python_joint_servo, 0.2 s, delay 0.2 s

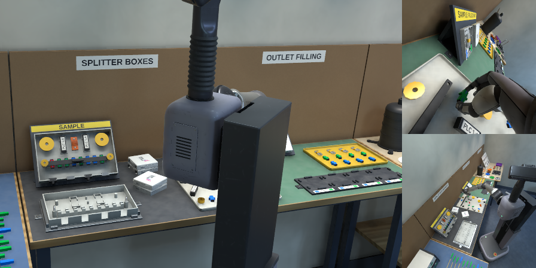R joints 143 102 11 67 57 80 -56, 208 -653 31, 0 0 -100, -77 -64 0, 17, tips 13 19 104, 13 59 105, 5 37 61, -9 34 54. Torso joints 833. Base. Camera -486 1126 857, 40 -85 -36, -89 -44 6
arm.servo_j([2.495, 1.781, 0.190, 1.175, 0.991, 1.391, -0.973])
arm.gripper.move(0.017)
arm.move_thumb(0.013, 0.019, 0.104)
arm.move_index(0.013, 0.059, 0.105)
arm.move_middle(0.005, 0.037, 0.061)
arm.move_ring(-0.009, 0.034, 0.054)
torso.move(0.833)
base.move(0.000, 0.000, 0.000)

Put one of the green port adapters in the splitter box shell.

arm.servo_j([2.173, 1.917, 0.724, 1.507, 0.823, 1.608, -1.034])
arm.gripper.move(0.001)
arm.move_thumb(0.014, 0.031, 0.102)
arm.move_index(0.015, 0.046, 0.102)
arm.move_middle(0.005, 0.037, 0.056)
arm.move_ring(-0.009, 0.034, 0.051)
